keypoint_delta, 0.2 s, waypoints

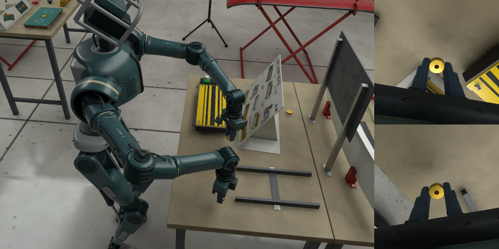R 159 1027 780, 0 100 1, 41 -1 91, 24. L 221 1025 1107, 1 100 -1, -43 1 90, 25. Base. Camera 1092, 2 66 75, 100 -3 0

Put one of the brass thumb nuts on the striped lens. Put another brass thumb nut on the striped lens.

R495466535511500520487500478 L502468539505499477491500524 B500500500
